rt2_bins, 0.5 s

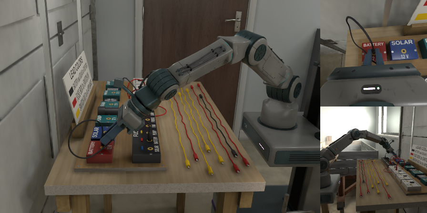R 753 401 849, 70 1 -72, 1 -100 0, 11. Base. Camera 672 1223 1266, -8 -93 -36, -100 7 3

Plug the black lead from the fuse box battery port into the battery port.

0 128 127 116 128 128 128 255 128 128 128
